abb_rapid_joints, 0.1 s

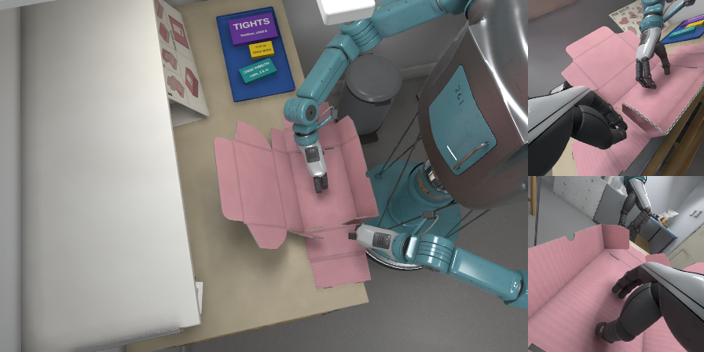R joints 46 22 -60 79 79 -64 -46, 422 -34 18, -16 4 -99, 7 100 3, 57, tips 16 11 124, 21 83 125, 3 83 125. L joints -6 35 -16 128 34 -57 15, 365 163 64, 2 -28 -96, -92 36 -13, 0, tips 14 -41 123, 22 -50 125, 4 -49 125. Torso joints 349. Base. Camera 641 353 1135, -5 -35 -94, -98 21 -2
T_ROB_R: MoveAbsJ [46.3,22.2,-59.9,79.0,79.4,-64.3,-46.1], vmax, fine, tool0;
T_ROB_R: g_MoveTo 57.3;
T_ROB_R: Set_thumb [15.6,10.9,123.8];
T_ROB_R: Set_index [21.0,83.2,125.3];
T_ROB_R: Set_middle [3.5,83.1,124.6];
T_ROB_L: MoveAbsJ [-6.3,34.9,-15.7,128.0,34.1,-56.5,14.8], vmax, fine, tool0;
T_ROB_L: g_MoveTo 0.0;
T_ROB_L: Set_thumb [14.2,-41.1,123.5];
T_ROB_L: Set_index [22.1,-50.3,125.1];
T_ROB_L: Set_middle [3.7,-49.4,124.8];
Set_torso [349.3];
Set_base [0.0,0.0,0.0];

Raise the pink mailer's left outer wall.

T_ROB_R: MoveAbsJ [45.5,22.0,-60.0,77.6,79.8,-63.9,-47.7], vmax, fine, tool0;
T_ROB_R: g_MoveTo 58.3;
T_ROB_R: Set_thumb [14.7,10.2,124.1];
T_ROB_R: Set_index [21.0,83.0,125.4];
T_ROB_R: Set_middle [3.8,83.6,125.4];
T_ROB_L: MoveAbsJ [-9.0,36.3,-14.1,128.4,34.8,-53.5,14.0], vmax, fine, tool0;
T_ROB_L: g_MoveTo 0.3;
T_ROB_L: Set_thumb [15.2,-43.5,122.7];
T_ROB_L: Set_index [21.3,-47.9,124.2];
T_ROB_L: Set_middle [4.3,-48.6,124.5];
Set_base [0.1,0.0,0.0];
